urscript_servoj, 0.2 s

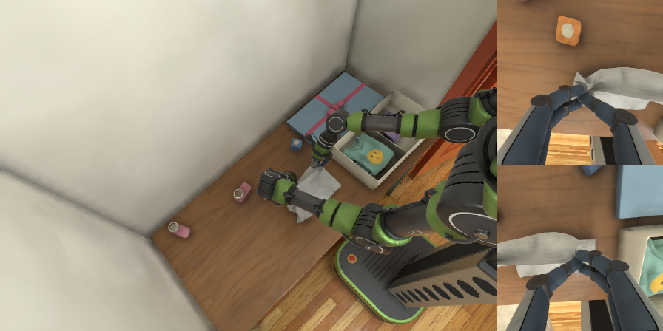R joints -30 16 61 40 -61 104, 482 84 128, 0 0 -100, 1 -100 0, 0, tips 0 -6 145, 12 3 146, -12 4 146. L joints 17 7 73 38 -92 71, 478 271 128, 0 1 -100, 1 -100 -1, 0, tips 0 8 143, 12 -3 145, -12 -3 144. Torso joints 836. Base. Camera 155 529 1257, 42 -18 -89, -65 -75 -15
servoj([-0.5254, 0.2769, 1.0580, 0.7008, -1.0603, 1.8142]) # right
rq_move(255) # right
set_thumb([0.000, -0.006, 0.145]) # right
set_index([0.012, 0.003, 0.146]) # right
set_middle([-0.012, 0.004, 0.146]) # right
servoj([0.2930, 0.1190, 1.2721, 0.6609, -1.6052, 1.2402]) # left
rq_move(255) # left
set_thumb([0.000, 0.008, 0.143]) # left
set_index([0.012, -0.003, 0.145]) # left
set_middle([-0.012, -0.003, 0.144]) # left
set_torso([0.836])
set_base([0.000, 0.000, 0.0000])

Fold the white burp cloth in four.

servoj([-0.5312, 0.2741, 1.0519, 0.6992, -1.0603, 1.8223]) # right
set_thumb([0.000, 0.016, 0.132]) # right
set_index([0.012, -0.014, 0.137]) # right
set_middle([-0.012, -0.013, 0.137]) # right
servoj([0.2940, 0.1216, 1.2566, 0.6579, -1.6113, 1.2444]) # left
set_thumb([0.000, -0.010, 0.133]) # left
set_index([0.012, 0.012, 0.138]) # left
set_middle([-0.012, 0.008, 0.138]) # left
set_base([0.000, 0.000, -0.0002])
